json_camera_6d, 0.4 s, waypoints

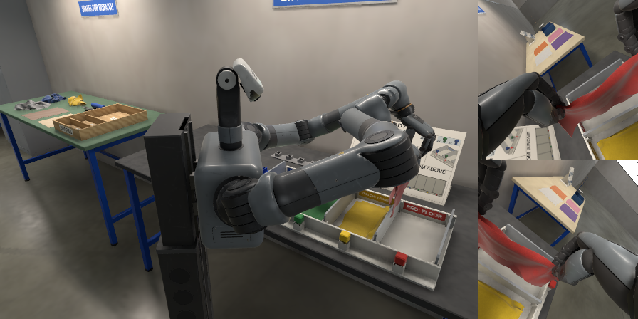R 482 48 929, 4 91 42, 80 22 -56, 0, tips 17 43 122, 24 55 125, 6 51 125, -13 48 121. L 596 -18 1059, 4 91 42, -79 -23 57, 0, tips 17 -39 122, 24 -53 125, 6 -52 123, -13 -48 121. Base. Camera 728, -4 -90 -43
{"right": {"position": [0.482, 0.048, 0.929], "rotation": [0.602, -0.351, 0.717, 0.798, 0.224, -0.560], "gripper": 0.000, "thumb": [0.017, 0.043, 0.122], "index": [0.024, 0.055, 0.125], "middle": [0.006, 0.051, 0.125], "ring": [-0.013, 0.048, 0.121]}, "left": {"position": [0.596, -0.018, 1.059], "rotation": [-0.612, 0.356, -0.706, -0.790, -0.232, 0.567], "gripper": 0.000, "thumb": [0.017, -0.039, 0.122], "index": [0.024, -0.053, 0.125], "middle": [0.006, -0.052, 0.123], "ring": [-0.013, -0.048, 0.121]}, "base": [0.000, 0.000, 0.000]}

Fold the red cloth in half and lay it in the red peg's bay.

{"right": {"position": [0.481, 0.048, 0.929], "rotation": [0.602, -0.352, 0.717, 0.798, 0.224, -0.560], "gripper": 0.000, "thumb": [0.019, 0.057, 0.116], "index": [0.023, 0.045, 0.120], "middle": [0.006, 0.046, 0.122], "ring": [-0.013, 0.048, 0.121]}, "left": {"position": [0.596, -0.018, 1.059], "rotation": [-0.612, 0.356, -0.707, -0.790, -0.232, 0.567], "gripper": 0.000, "thumb": [0.019, -0.055, 0.116], "index": [0.023, -0.039, 0.119], "middle": [0.006, -0.048, 0.122], "ring": [-0.013, -0.048, 0.121]}, "base": [0.000, 0.000, 0.002]}
